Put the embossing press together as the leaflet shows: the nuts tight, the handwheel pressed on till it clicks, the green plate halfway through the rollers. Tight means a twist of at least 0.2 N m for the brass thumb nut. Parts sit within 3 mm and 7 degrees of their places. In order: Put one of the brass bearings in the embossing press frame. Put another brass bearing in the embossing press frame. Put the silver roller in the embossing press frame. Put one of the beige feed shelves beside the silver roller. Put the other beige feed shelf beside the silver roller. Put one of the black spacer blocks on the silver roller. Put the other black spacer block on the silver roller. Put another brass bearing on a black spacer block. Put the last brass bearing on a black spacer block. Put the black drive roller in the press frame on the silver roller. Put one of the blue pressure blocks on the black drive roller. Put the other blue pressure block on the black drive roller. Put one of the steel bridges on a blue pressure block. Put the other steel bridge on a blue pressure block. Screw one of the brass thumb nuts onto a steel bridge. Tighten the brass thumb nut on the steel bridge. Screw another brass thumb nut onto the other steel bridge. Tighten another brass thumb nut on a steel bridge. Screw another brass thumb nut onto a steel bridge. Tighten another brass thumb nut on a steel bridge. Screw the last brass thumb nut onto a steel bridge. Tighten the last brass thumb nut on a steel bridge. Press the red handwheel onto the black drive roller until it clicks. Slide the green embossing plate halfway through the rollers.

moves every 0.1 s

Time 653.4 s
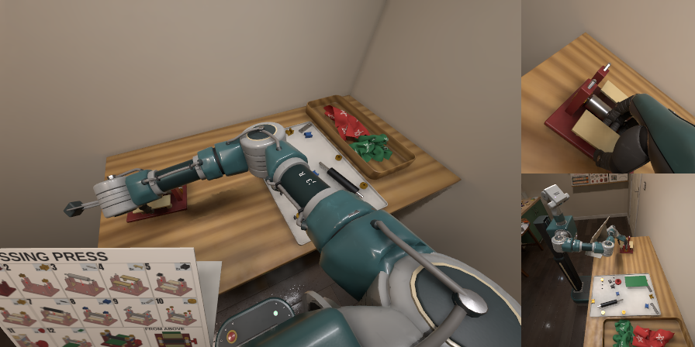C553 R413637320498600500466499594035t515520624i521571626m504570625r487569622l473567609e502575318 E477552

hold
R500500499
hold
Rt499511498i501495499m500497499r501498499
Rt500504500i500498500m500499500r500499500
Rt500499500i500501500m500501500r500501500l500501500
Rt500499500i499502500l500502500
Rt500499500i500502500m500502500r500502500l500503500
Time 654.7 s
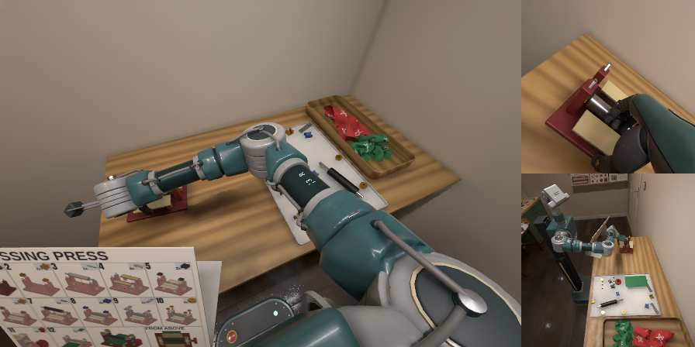C553 R413636320498600500466499594049t515514625i521579626m504577624r487578622l473581610e502576318 E477552

Rm500509501
Rr500502500
hold
R500500501m501508501r501502500
R500497501m501508501
R500483501m500508501
R501466500500499500500r499500500e503480506
R505449499500493500500m500500501r499499500e509471510
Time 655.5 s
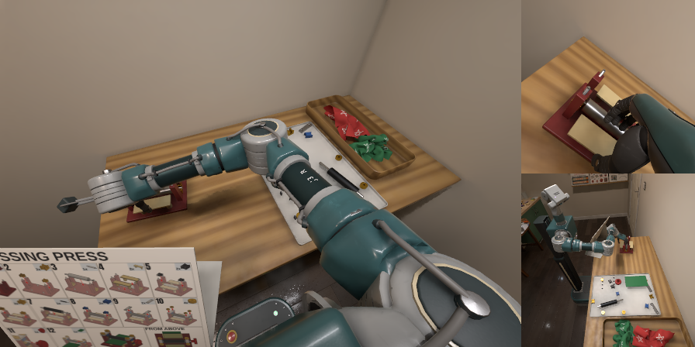C553 R413630321498600500466499594053t515514625i521579626m504586626r488581622l473581609e503572319 E477552

R513443499500486499500m500495500e521467514
R529456502500475499500m500494500r500499500e546475519
R544475504500465500500e570484520
R551492505499460500500
R550502504499459499500
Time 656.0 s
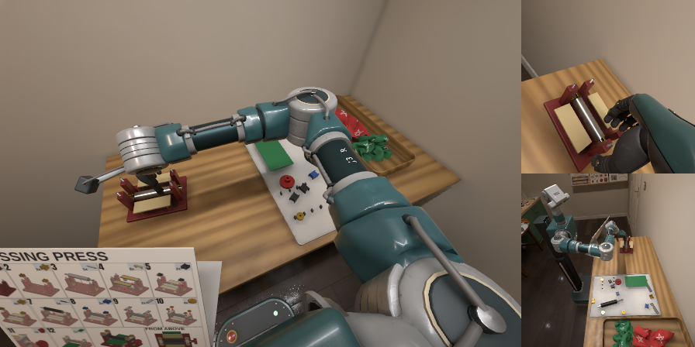C553 R429612322499600499427500568051t515514625i521579626m504580626r487580622l473581609e528561327 E477552

R546507503500459499500
R543508503500460500500
R540508503500460500500
R539508503499461500500
R538508503499461500500
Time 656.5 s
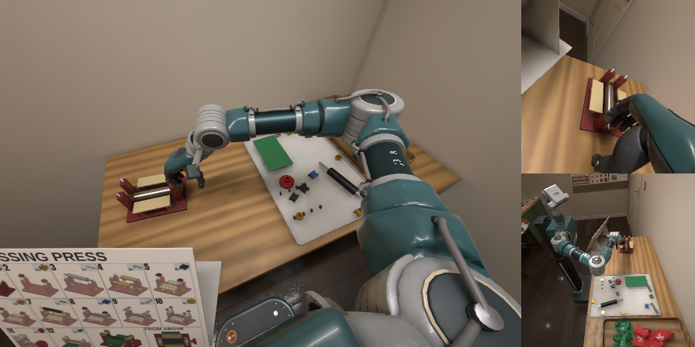C553 R451615324501600499400501503050t515514625i521579626m504580626r487580622l473581609e556561325 E477552

R537508503500461500500
R537507503500460500500
R537507503499460499500e509508496
R538507503499460499500e503507498
R538507503500459500500e501505499
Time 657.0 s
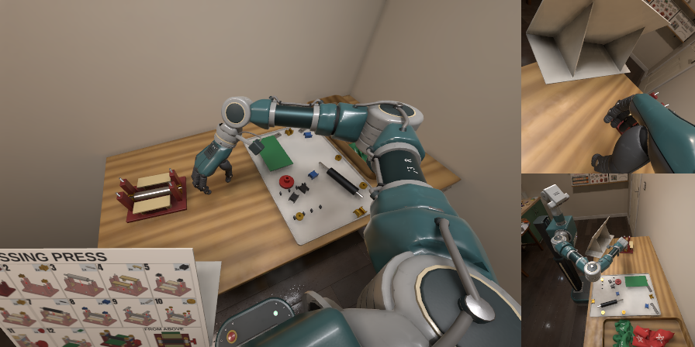C553 R470618325501600499422501438050t515514625i521579626m504580626r487580622l473581609e564566322 E477552

R538508502500459500500e498505500
R539508502500459499500e496503501
R539508503500459499500e496502501
R540508503500459499500e497501501
R541508503500459499500
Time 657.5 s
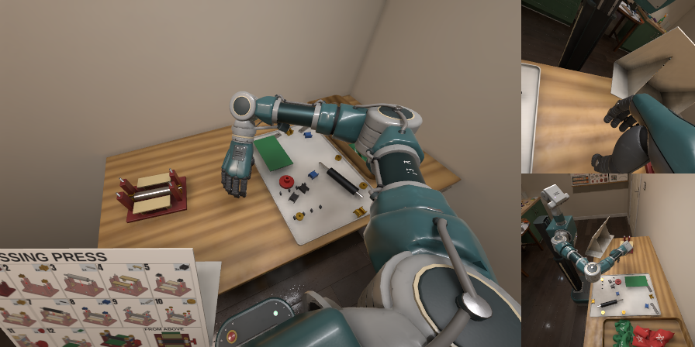C553 R490622327500600500483500401050t515514625i521579626m504580626r487580622l473581609e565567322 E477552

R543509503500459499500
R545509503500459498500e506491499
R547509503500460498500e509479499
R549509504500460499500e516474496
R552511504500461499500e521480492
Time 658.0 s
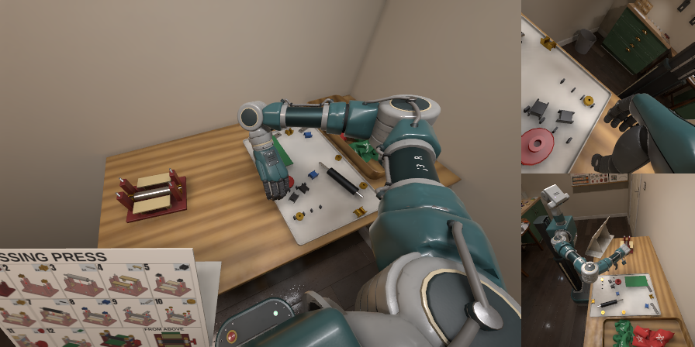C553 R514626329500600500552500415050t515514625i521579626m504580626r487580622l473581609e570560320 E477552

R546515503500467499500e520489491
R536517502500476499500
R521514501500486499500
hold
hold
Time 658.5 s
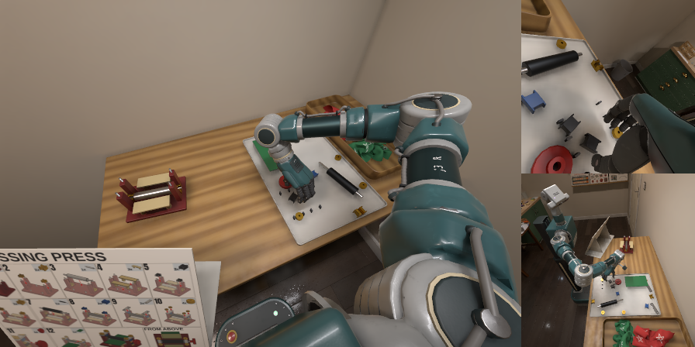C553 R529632330500600499580500440050t515514625i521579626m504580626r487580622l473581609e577558317 E477552

hold
R500510499500500499500t500502500i500498500m500498500r500498500
R500520500500499499500t500505500i500495500m500494500r500495500l500496500
R500523500i500495500r500495500
R499520499t500505500i500494500m500494500r500495500
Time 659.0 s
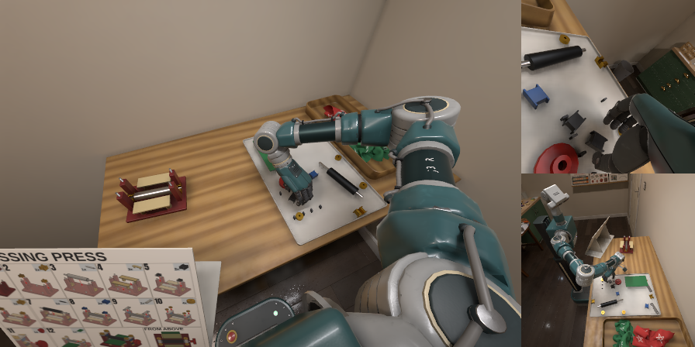C553 R529638331501600499580499440042t515518625i521575626m504575626r487576622l473578609e576561317 E477552

R499515499t500505500i500494500m500494500r500495500l500496500
R499510499i500494500m500494500r500495500
R500505499t500505500i500494500m500494500r500495500l500496500
Rt500505500i500494500m500494500r500495500l500496500
Rt500505500i500494500m500494500r500495500l500496500
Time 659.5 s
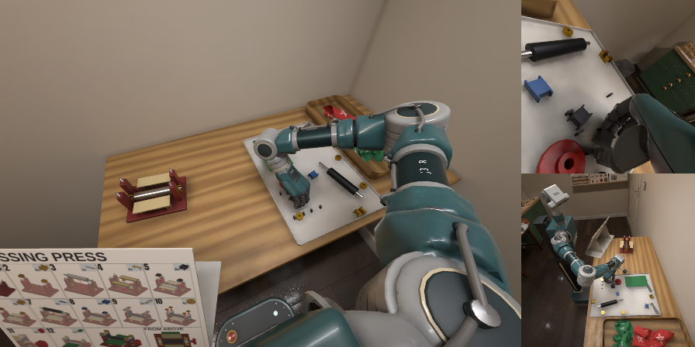C553 R529644331501600499580499440026t515525625i521566626m504566626r487568622l473573609e575563318 E477552

Rt500505500i500493500m500494500r500495500l500496500
Rt500506500i500493500m500494500r500494500l500495500
Rt500502499i500498499m500499499r500494500l500495500
Rt500508497i500496498m500498498r500492500l500490500
Rt501515495i500494497m500497498l500490500
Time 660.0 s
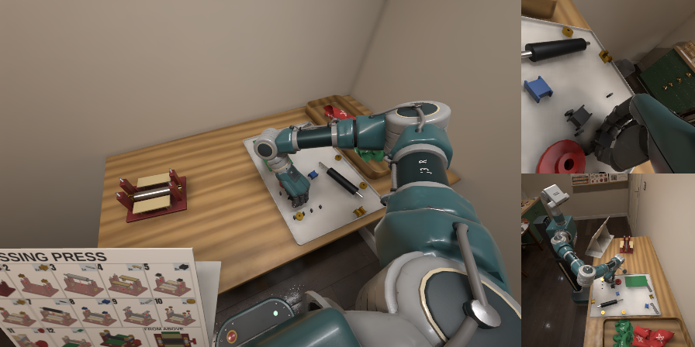C553 R530643331501600499580499440020t515527625i521562626m504562625r487559622l473565610e575563318 E477552

Rt501517495i500492497m500496498r501503500l500503500
Rr501503500l500506501
Rt501514496i499491497m500495498r501503500
Rr501504500l500506500
Rl500507500
